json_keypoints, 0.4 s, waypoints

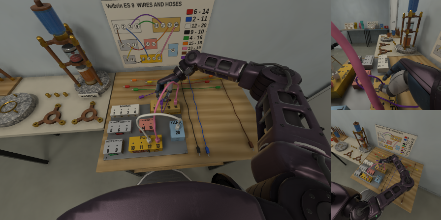R 450 -19 97, -61 25 -75, 38 92 0, 4, tips 13 27 104, 13 51 105, 6 37 61, -8 34 54, -18 33 47. Base. Head -5 57. Camera 121 -8 517, 54 -4 -84, -8 -100 0
{"arm": {"points": [523.3, -48.7, 187.9, 445.7, -30.0, 97.4, 455.0, -7.6, 97.4], "thumb": [12.7, 27.1, 104.0], "index": [13.1, 51.2, 104.7], "middle": [5.6, 36.8, 61.0], "ring": [-8.3, 34.0, 54.1], "little": [-18.3, 33.1, 47.3]}, "base": [0.0, 0.0, 0.000], "head": [-0.084, 0.999]}

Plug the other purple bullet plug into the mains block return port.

{"arm": {"points": [534.7, -53.5, 206.4, 457.8, -39.5, 113.9, 470.2, -9.4, 113.8], "thumb": [12.8, 19.3, 104.4], "index": [13.0, 58.5, 105.1], "middle": [5.6, 36.5, 61.8], "ring": [-8.3, 34.1, 54.5], "little": [-18.0, 33.2, 48.2]}, "base": [-0.1, 0.2, 0.000], "head": [-0.086, 0.999]}
